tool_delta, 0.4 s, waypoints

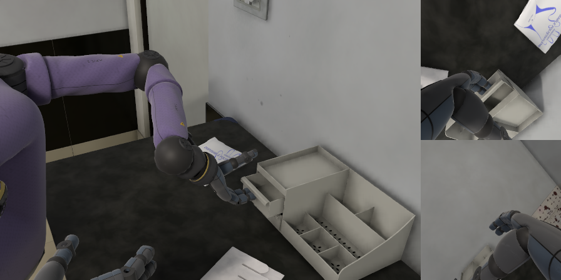R -116 372 360, 39 6 92, 92 -10 -38, 83, tips 17 -11 104, 26 92 107, 7 92 107. L 88 549 757, 91 3 41, 2 -100 2, 83, tips 17 11 104, 26 -92 106, 7 -92 106. Camera 1435, 0 52 85, 100 -1 0

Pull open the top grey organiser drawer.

R500500500 L497497443500493501500t500500500i500502501m500502501
